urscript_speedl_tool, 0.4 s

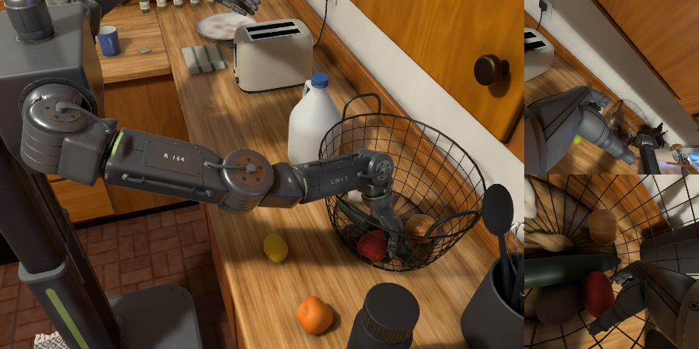R 253 812 623, -34 93 -16, 91 29 -29, 77, tips 13 -6 105, 17 81 106, 3 85 106, -10 85 103, -23 81 89. L -49 397 977, 59 23 -77, -65 -44 -62, 81, tips 13 10 103, 18 -89 104, 3 -89 105, -11 -90 102, -24 -88 86. Camera 873, 0 69 72, 100 1 0

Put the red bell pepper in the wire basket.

speedl(in_tool([-0.002, 0.003, -0.059, -0.01, 0.12, -0.01]), a=5) # right
rq_move(11) # right
set_thumb([0.000, 0.000, 0.000]) # right
set_index([0.000, 0.000, 0.000]) # right
set_middle([0.000, 0.000, 0.000]) # right
set_ring([0.000, 0.000, 0.000]) # right
set_little([0.000, 0.000, 0.000]) # right
speedl(in_tool([0.000, 0.000, 0.000, 0.00, 0.00, 0.00]), a=5) # left
rq_move(0) # left
set_thumb([0.000, 0.000, 0.000]) # left
set_index([0.000, 0.000, 0.000]) # left
set_middle([0.000, 0.000, 0.000]) # left
set_ring([0.000, 0.000, 0.000]) # left
set_little([0.000, 0.000, 0.000]) # left
